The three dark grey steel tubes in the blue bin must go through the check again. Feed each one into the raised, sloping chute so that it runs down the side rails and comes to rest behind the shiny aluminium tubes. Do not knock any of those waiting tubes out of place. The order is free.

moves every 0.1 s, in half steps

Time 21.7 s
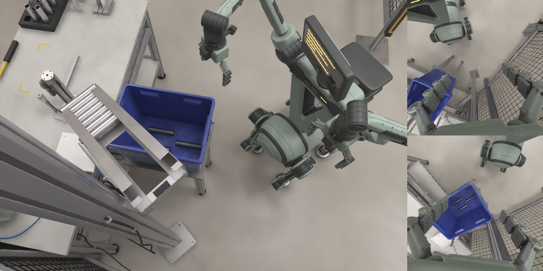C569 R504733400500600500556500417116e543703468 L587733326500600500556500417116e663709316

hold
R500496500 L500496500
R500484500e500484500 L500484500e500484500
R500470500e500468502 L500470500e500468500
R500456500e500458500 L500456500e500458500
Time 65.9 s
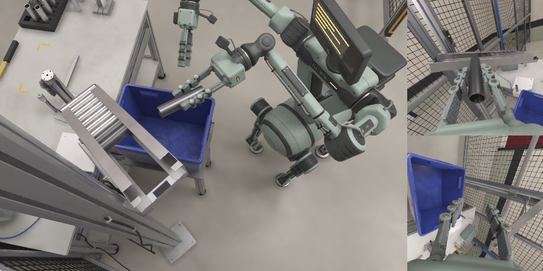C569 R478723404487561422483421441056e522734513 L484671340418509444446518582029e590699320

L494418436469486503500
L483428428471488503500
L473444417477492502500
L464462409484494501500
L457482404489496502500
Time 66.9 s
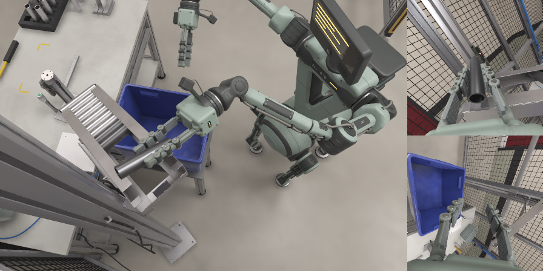C569 R478723404487561422483421441056e522734513 L467653297425493434437536568029e585701325

L487504482500500500500
hold
hold
hold
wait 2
L498502502
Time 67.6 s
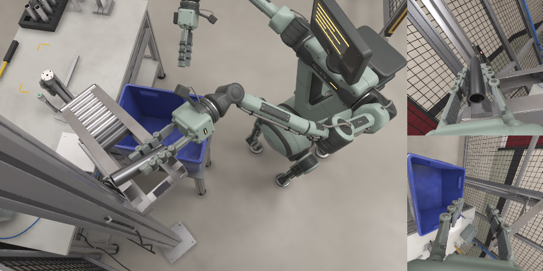C569 R478723404487561422483421441056e522734513 L465654295425493434436536568029e583702326

hold
hold
L500520498507498493500
L505538493512494488500
L509536493512492488500
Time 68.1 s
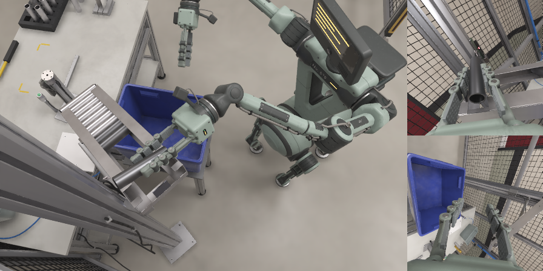C569 R478723404487561422483421441056e522734513 L465657295426497433437536569029e583702326

L513524494510492489500
L511514498510494489500
L505510497508494489500
L503510496508496491500
L500508498505496495500
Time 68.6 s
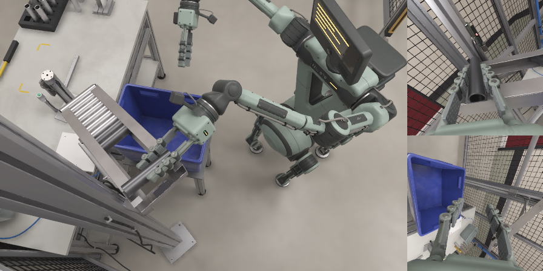C569 R478723404487561422483421441056e522734513 L467663293431511429436537568029e581701331

L501506496505496495500
L500506498505496495500
L502504500
hold
hold
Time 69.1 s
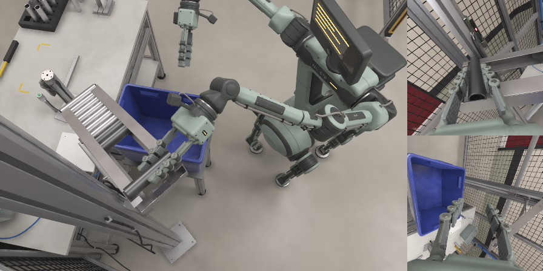C569 R478723404487561422483421441056e522734513 L467665292433517427436536567029e579701335

hold
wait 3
L502498498500500498500
hold
hold
L500498502500500502500
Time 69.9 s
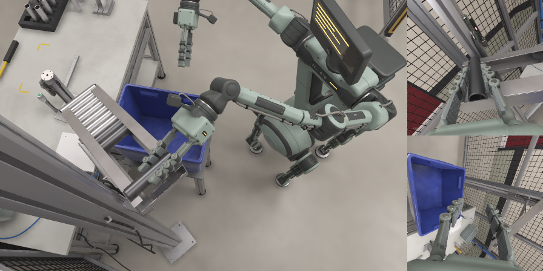C569 R478723404487561422483421441056e522734513 L468665292433518428436537568029e579701335

hold
L500500500500500500510
hold
hold
L502498500
hold
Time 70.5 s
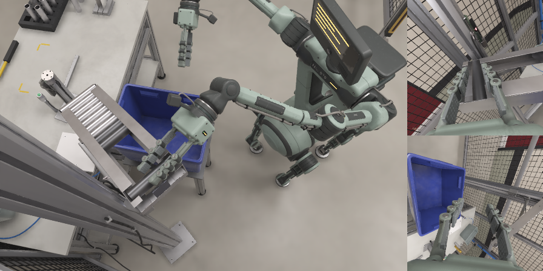C569 R478723404487561422483421441056e522734513 L467665292433518428436536568033e579701335

hold
L498494502497502504500
L496482510493504507500
L500466522488506512500
L508454540485510518500
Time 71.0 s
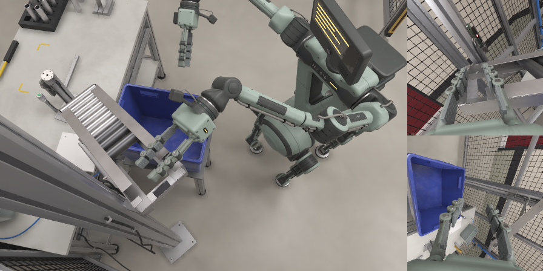C569 R478723404487561422483421441056e522734513 L467661295431510429436537568039e581701332

L521454558483510519500
L534460576485508518500
L544470590490506511500
L549482595495504505500
L550492591498502502500
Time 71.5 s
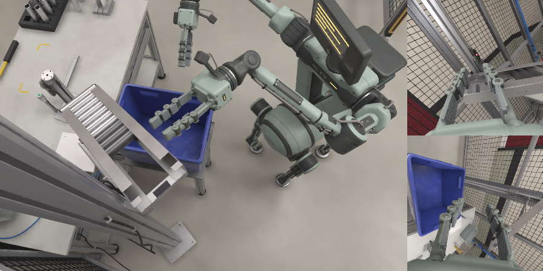C569 R478723404487561422483421441056e522734513 L477651316426492434436536568039e590696324

L545496582
L537496569500500500500
L528498553e510482516
L517500533
R500500500 L506500513
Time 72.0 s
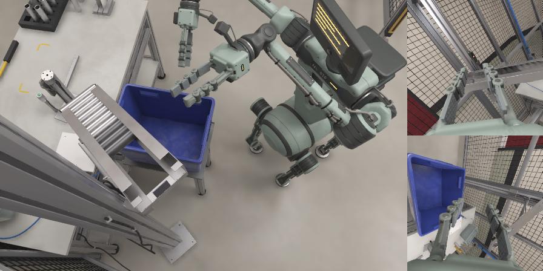C569 R478723404487561422483421441056e522734513 L487651333425492434436536568039e594692326

hold
hold
hold
hold
hold
